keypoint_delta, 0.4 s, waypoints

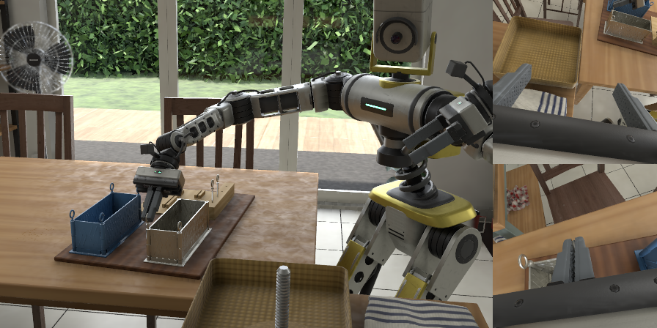R -221 507 1269, -18 63 -76, -97 0 23, 3. L 304 267 1010, -78 62 11, 17 4 98, 110. Base. Camera 635, 0 29 96, 100 -1 0

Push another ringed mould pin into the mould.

R500510500496500501505500499 B500500500
